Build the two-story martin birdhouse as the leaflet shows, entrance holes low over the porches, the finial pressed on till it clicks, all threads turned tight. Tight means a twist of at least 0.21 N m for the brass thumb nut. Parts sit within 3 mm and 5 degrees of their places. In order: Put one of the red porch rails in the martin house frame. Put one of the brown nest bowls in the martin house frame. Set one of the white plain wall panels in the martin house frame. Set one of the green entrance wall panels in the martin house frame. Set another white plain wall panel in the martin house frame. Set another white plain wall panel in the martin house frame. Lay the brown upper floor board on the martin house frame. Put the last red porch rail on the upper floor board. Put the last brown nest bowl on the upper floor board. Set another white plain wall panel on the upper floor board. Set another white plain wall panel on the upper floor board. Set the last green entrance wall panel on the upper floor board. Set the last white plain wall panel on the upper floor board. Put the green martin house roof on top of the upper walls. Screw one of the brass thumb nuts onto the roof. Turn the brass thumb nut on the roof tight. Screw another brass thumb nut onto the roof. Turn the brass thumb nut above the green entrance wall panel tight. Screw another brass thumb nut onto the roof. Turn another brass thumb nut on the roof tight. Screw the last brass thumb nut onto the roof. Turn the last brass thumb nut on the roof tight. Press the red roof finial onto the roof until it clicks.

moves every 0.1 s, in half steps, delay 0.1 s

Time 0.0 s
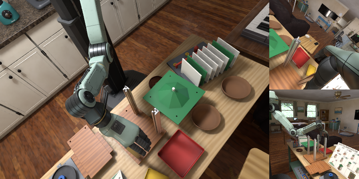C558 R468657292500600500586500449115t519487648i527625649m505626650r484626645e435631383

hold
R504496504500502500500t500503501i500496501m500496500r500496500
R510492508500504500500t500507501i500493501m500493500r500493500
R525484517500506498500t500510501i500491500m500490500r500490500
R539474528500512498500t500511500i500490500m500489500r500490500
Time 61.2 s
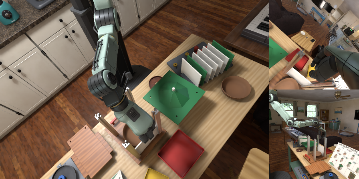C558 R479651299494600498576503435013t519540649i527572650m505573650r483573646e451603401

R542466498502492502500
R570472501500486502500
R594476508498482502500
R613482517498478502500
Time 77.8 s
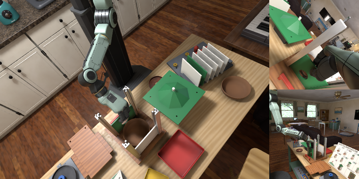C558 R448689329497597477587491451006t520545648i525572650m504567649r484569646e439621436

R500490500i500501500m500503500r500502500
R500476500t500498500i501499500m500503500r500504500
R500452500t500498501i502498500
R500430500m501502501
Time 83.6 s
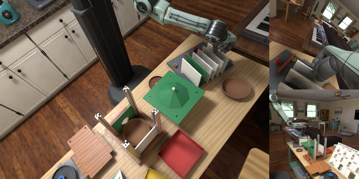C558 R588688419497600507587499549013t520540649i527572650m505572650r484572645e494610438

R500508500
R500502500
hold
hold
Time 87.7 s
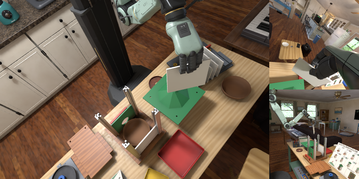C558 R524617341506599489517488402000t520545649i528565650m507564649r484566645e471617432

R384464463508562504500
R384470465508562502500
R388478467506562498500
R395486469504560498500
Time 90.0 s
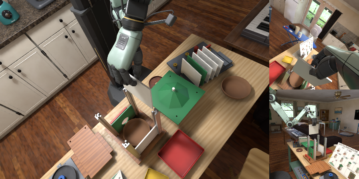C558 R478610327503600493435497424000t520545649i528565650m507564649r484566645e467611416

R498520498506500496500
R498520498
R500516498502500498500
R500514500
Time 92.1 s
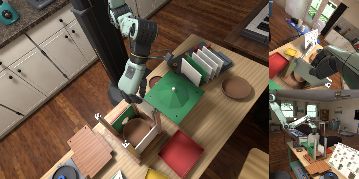C558 R478644327506600497435502424000t520545649i528565650m507564649r484566645e462618428

R500586500
R500586500
R500586500
R500586500
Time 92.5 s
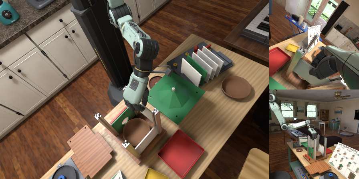C558 R478666327506600497435502424000t520545649i528565650m507564649r484566645e459620433

R500584500
R500580502
R500570502
R500548500
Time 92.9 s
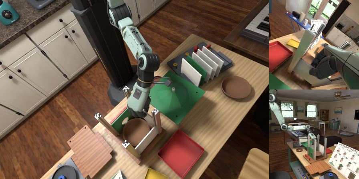C558 R478684327506600497435502424000t520545649i528565650m507564649r484566645e459620434

R500526500
R500512500
hold
hold
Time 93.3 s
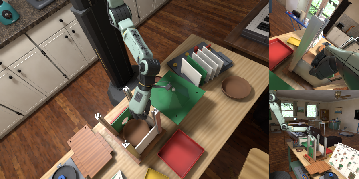C558 R478688327506600497435501424000t520545649i528565649m507564649r484566645e459620434

Rt500503499i499498499m500493496
Rt500501500i500499500m500497499
Rt500500499i501500500m500501500
Rt500501499i500501500r500501500
Rt500501500i500501500m500502500r500502500
Rt499500500i500501500
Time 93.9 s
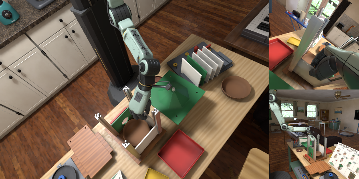C558 R478688327506600497435501424004t520543649i528567650m507566649r484567645e459620434

Rt500498500i500503500m500503500r500504500
Rt500495499i500506499m500505500r500505500
R500496500t500496499i499505500m499505501
R500486500t499498499i499503500
R500470502t499500500i499500501
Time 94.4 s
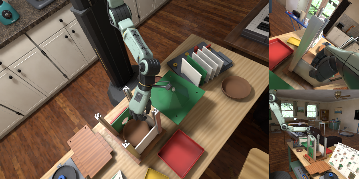C558 R478687327506600497435501424014t520539649i528572649m506571649r484572645e459620434

R500446500t499501500
R500426500t500501500m499501500
R500412500
R500408500
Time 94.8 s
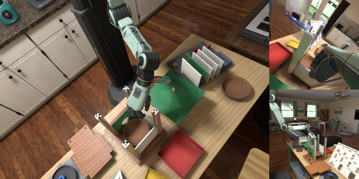C558 R478676327506600496435501424013t519540649i527572650m506572650r484572645e459621434

R500404498
R500408500
R500422500
R506438500502498502500
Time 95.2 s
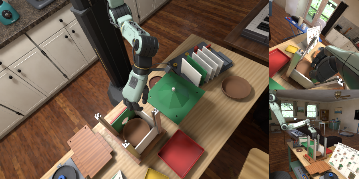C558 R478654327506600496435501424013t519540649i527572650m505572650r484572645e460619432

R516456505502490502500
R533474515500480502500
R555486524498468502500
R574494533498456502500
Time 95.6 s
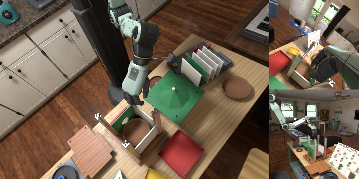C558 R483645329505600497444500417013t519540649i527572650m505572650r484573645e461620433

R586502540500446502500
R594508544500440502500
R596514546500438502500
R596518548500438502500
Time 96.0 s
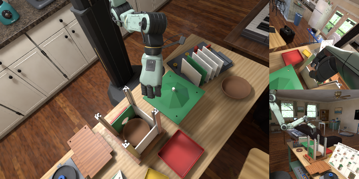C558 R503646338503600498482499402013t519540649i527572650m505572650r484573645e462622440

R594520548500438500500
R592522550500438500500
R590526554500438500500
R589528556500438500500
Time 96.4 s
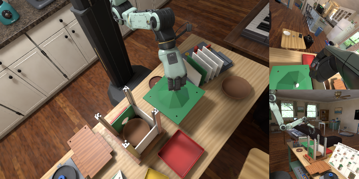C558 R523651349501600499529499404013t519540649i527572650m505572650r484573645e462623444

R587528558500440500500
R585528562498440500500
R583530566498438500500
R581530568500438500500
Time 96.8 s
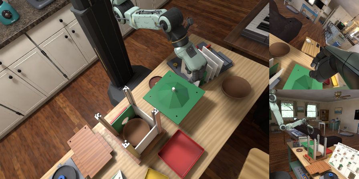C558 R542657363499600498569499428013t519540649i527572650m505572650r484573645e464623445

R577530573500438500500
R573532577500438500500
R570534581500438500500
R568532583498438498500
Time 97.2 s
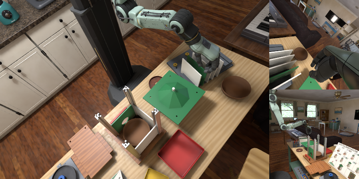C558 R558664379499600497595500467013t519540649i527572650m505572650r484573645e469622445

R564534585498440498500
R556538588500440498500
R552542588500440498500
R546542584500442498500
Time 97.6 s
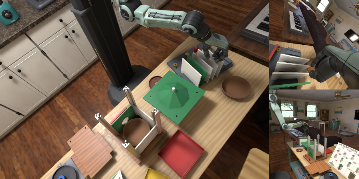C558 R572672398501600494599500513013t519540649i527572650m505572650r484573645e475620444

R535538575500450498500
R525530559500462498500
R514522539500476498500
R507512522502486498500
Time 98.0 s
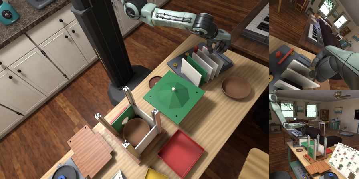C558 R578679412503600494590500544013t519540649i527572650m505572650r484573645e479618444

R502506510
R500500502500498500500
R500500500
hold
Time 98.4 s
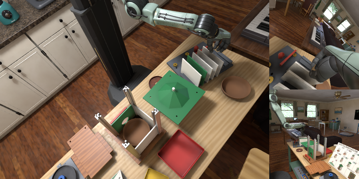C558 R579680415504600494587499550013t519540649i527572650m505572650r484573645e480618444

hold
hold
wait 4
R498512500
R498524500502500500500
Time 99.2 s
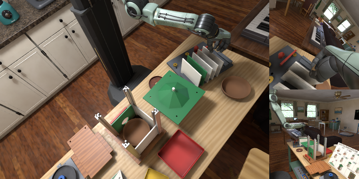C558 R579681415504600494587499550013t519540649i527572650m505572650r484573645e481618444

R498534500
R500538500
R502536500
R502526500
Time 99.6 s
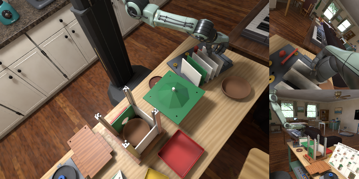C558 R579689415504600495587499550013t519540649i527572650m505572650r484573645e482617443

R502512500
hold
hold
hold
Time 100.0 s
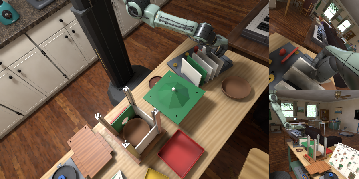C558 R580691415504600495587499550013t519540649i527572650m505572650r484573645e482617443

Rt501509499i500494499m500493499r500494500
hold
Ri500494499m500493499
Rt500506499i500493498m501494498
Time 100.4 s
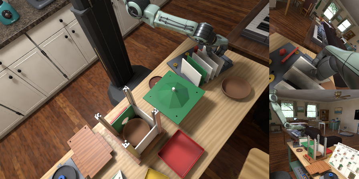C558 R580691415504600495587499550003t520545648i527567650m505567649r484567646e482617443

Rt500509499m501492498r500498499
Rt499512498i499493498m501492496
Rt499514497m501491496r500499500
Rt500518495i499493498m501490495
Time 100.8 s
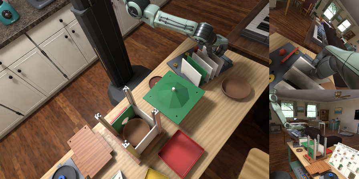C558 R580691415504600495587499550001t519545650i527565650m506565649r484566645e482617443

Rt500518494i500491497m500490495r500500501
hold
hold
R500490500
R500476500
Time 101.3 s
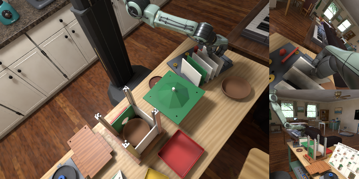C558 R579691415504600495587499550001t519545650i527565650m505565649r484566646e482617443

R502458500
R500446500
R502446494502504498500
R505450484502508496500t501506496i499497498m501498498r500500499
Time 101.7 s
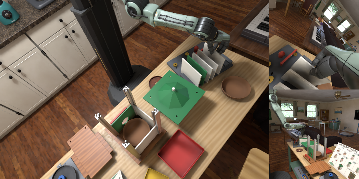C558 R580681415505600495587498549000t519545650i527565650m505564649r484566646e480618444

R510448462504518490500t501504497
R513440439503528482500t500505496m501498497
R510434419501536478500t501512494i500493497m501496497
R506430408499542478500t501517494i500491497
